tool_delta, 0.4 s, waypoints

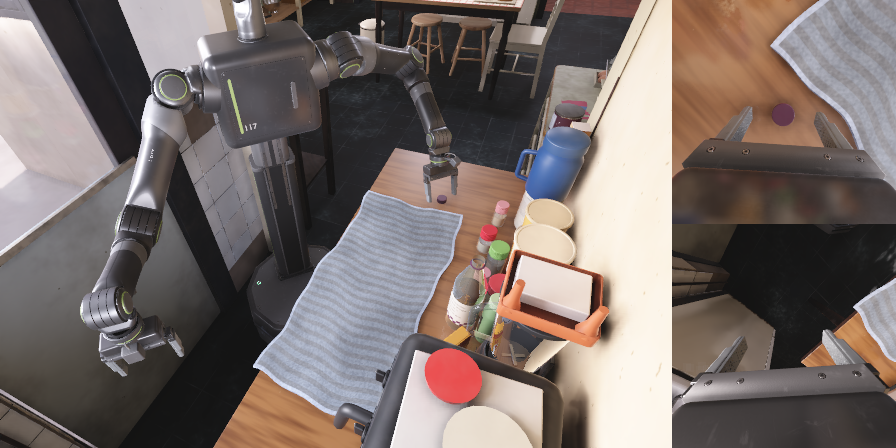R -450 796 392, 0 100 0, 94 0 34, 110. L 326 945 1060, 11 94 -32, -94 -1 -34, 90. Camera 971, -4 71 70, 100 6 0

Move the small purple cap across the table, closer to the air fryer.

R500500500500500500500 L500500509500500500486
